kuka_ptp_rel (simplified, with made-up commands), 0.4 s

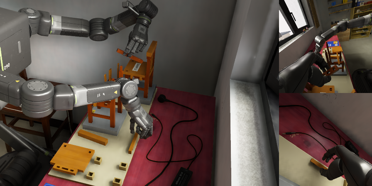R joints 91 10 -95 55 72 -67 50, 644 -39 51, -25 0 -97, 97 1 -25, 25, tips 15 26 125, 23 67 126, 6 67 125, -10 40 66, -22 39 59. L joints 78 35 -34 68 106 -105 -24, 518 207 267, -38 -25 -89, -36 92 -11, 13, tips 14 -26 125, 24 -53 124, 5 -53 124, -10 -42 57, -20 -35 60. Torso joints 223. Base. Camera 830 -885 841, -18 80 -57, 97 25 5

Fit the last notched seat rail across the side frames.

R: PTP_REL {A1 -2.03, A2 0.30, A3 -0.62, A4 1.02, A5 -1.91, A6 1.31, A7 2.10}
R: GRIP(25.1)
L: PTP_REL {A1 -0.02, A2 0.02, A3 0.02, A4 0.05, A5 0.01, A6 0.00, A7 0.02}
L: GRIP(0.3)
